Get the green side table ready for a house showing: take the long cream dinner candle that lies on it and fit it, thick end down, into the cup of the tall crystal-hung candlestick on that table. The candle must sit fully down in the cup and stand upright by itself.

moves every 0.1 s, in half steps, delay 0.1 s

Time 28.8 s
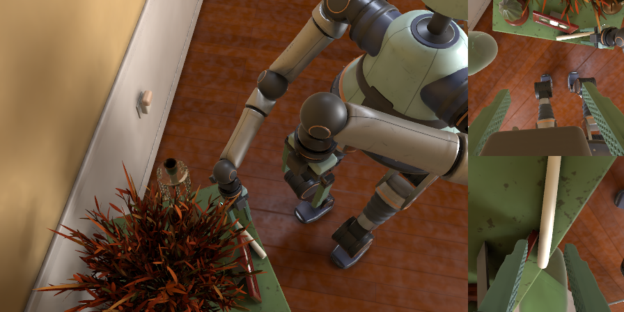C560 R510832378523593471579500562040e530749452 L534694345501600500443500582080e603647330

R500540500e500542504 L500540500e500540500
R500540500e499544503 L500542500e500542500
R500534500e499536503 L500534500e500534500
R500520500e501520502 L500518500e500520500
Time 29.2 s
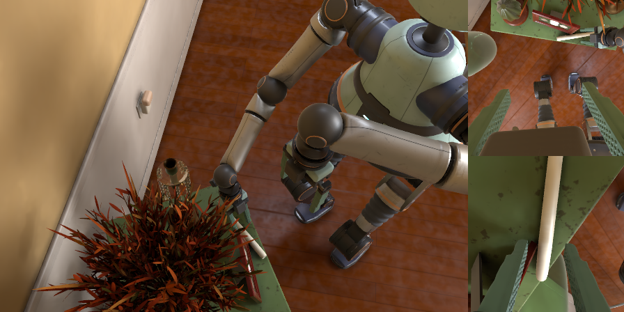C560 R510840378523593471579500562040e530758453 L534702345501600500443500582080e603655330

hold
hold
hold
hold
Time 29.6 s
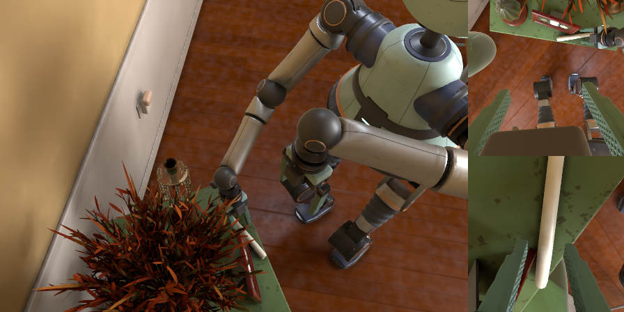C560 R510841378523593471579500562040e530758453 L534703345501600500443500582080e603656330

R506520494
R510536489
R509536488
R505524492498502501500
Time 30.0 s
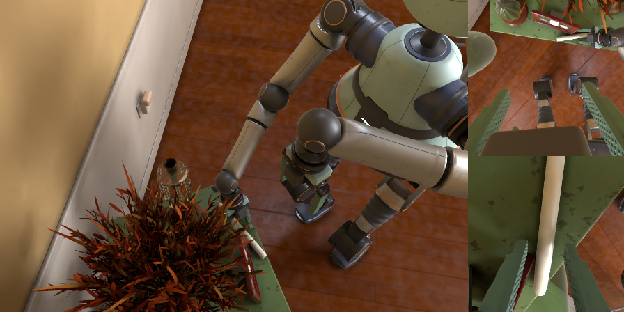C560 R512847377523593471578500562040e532758447 L534703345501600500443500582080e603656330

R502512496
hold
hold
R502502499500500500460
hold
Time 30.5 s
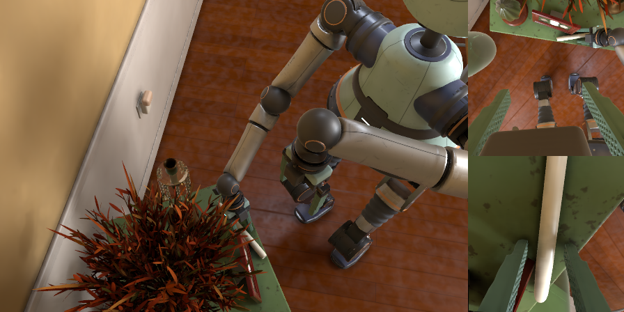C560 R512848376523593470579500561040e533758446 L534703345501600500443500582080e603656330

hold
hold
hold
hold
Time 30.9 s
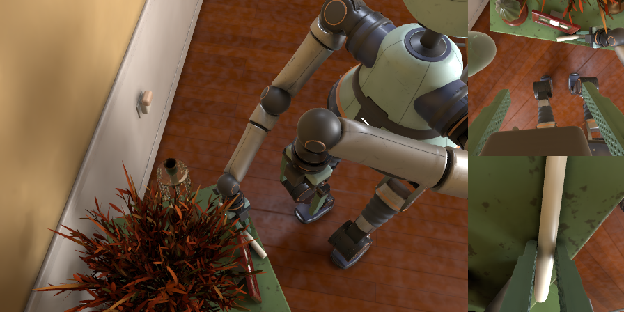C560 R512848376523593470579500561018e533758446 L534703345501600500443500582080e603656330

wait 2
R498496501e499494498 L500496500
R498484501e499482498 L500482500e500482500
R500466500e500466500 L500466500e500466500
R502452499e499458503 L500454500e498458501
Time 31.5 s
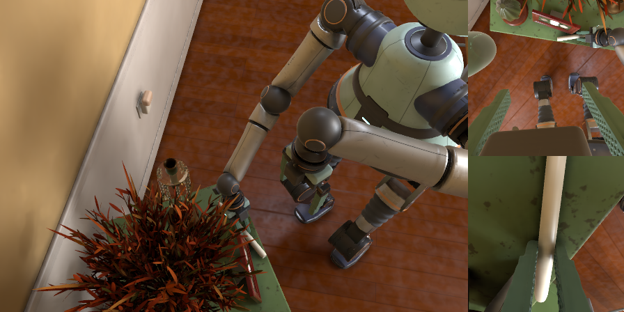C560 R512846376523593470579500561017e533754446 L534701345501600500443500582080e603652330

R500448500e499456506 L500450500e499454503
R501452502e498458504 L500454500e499456503
R501462502e500456496 L500462500e502458499
R500478500e503466489 L500478500e501470497
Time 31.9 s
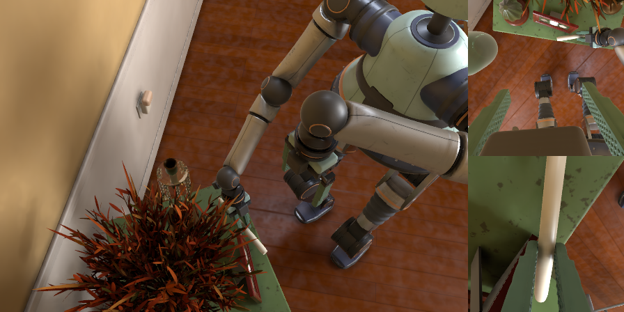C560 R512835376523593470579500561017e533744447 L534690345501600500443500582080e603642330

hold
hold
hold
hold
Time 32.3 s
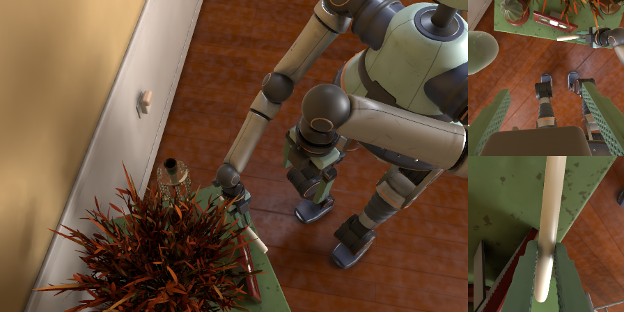C560 R512833376523593470579500561017e533743446 L534689345501600500443500582080e603641330

hold
R502486518502492503500
R504472537507484507500
R507456554511480514500
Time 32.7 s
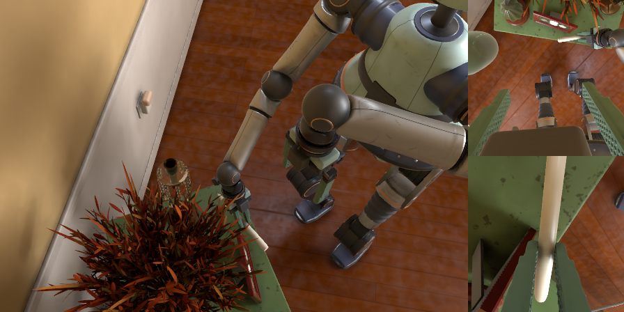C560 R512829381521595475574502567017e532744452 L534689345501600500443500582080e603641330

R508444556513478520500
R509430546513476525500
R508422528511478526500
R502414511509478530500
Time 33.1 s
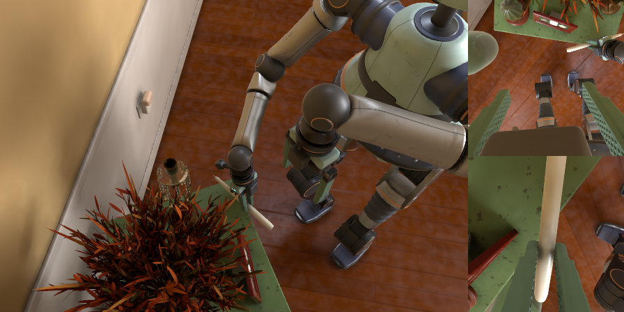C560 R514816390507599485563507577017e527744467 L534689345501600500443500582080e603641330

R496408498504476530500
R492406491503476531500
R485408488500478531500
R478406488500480531500
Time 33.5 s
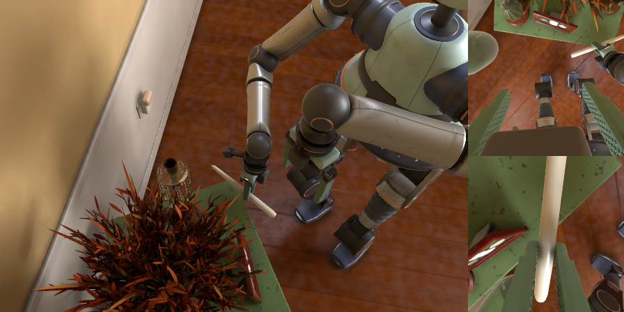C560 R512796389486598486546519587017e522739469 L534689345501600500443500582080e603641330

R474408488501480532500
R468412489499480533500
R464412491499482533500
R461414494499484533500
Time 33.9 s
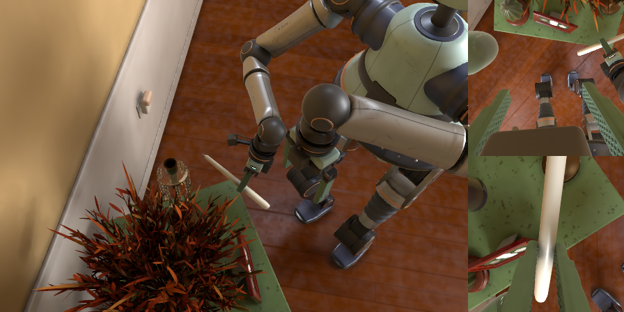C560 R505777387464592482527528592017e516733467 L534689345501600500443500582080e603641330

R459418495500484535500
R454420498502484534500
R450420498503484536500
R446424500503486536500
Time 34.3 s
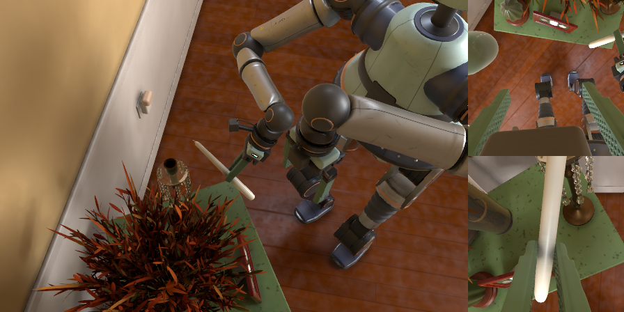C560 R495759386444580478507532595017e511726467 L534689345501600500443500582080e603641330

R444428504505488535500
R439430504506488536500
R438434505509488537500
R437440508510488536500
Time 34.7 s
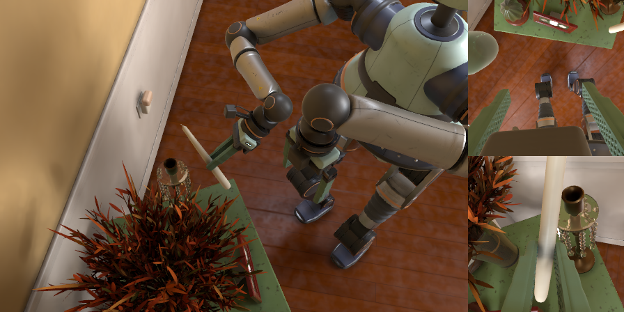C560 R482744387427563475490527596017e506718469 L534689345501600500443500582080e603641330

R432440511512490535500
R430446512514492534500
R431450514515492533500
R437458515513492529500
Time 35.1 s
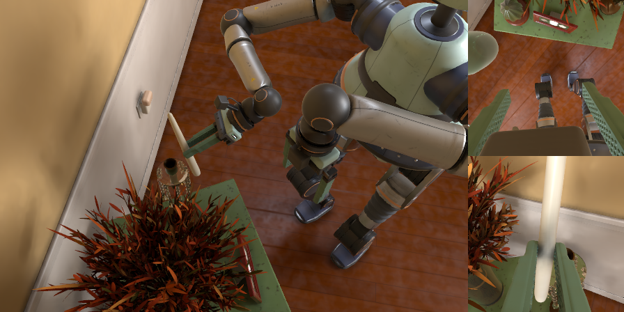C560 R467732389414546475479512597017e503711474 L534689345501600500443500582080e603641330

R447468514513494525500
R461478510510496517500
R474486507507498512500
R486492504
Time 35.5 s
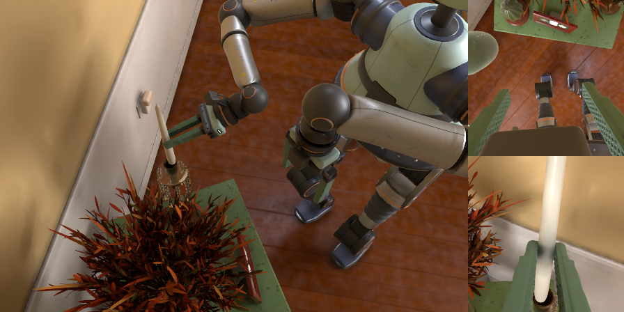C560 R458726392410535475474501597017e503708477 L534689345501600500443500582080e603641330

R497498502501500502500
hold
hold
R502508499
R503516498
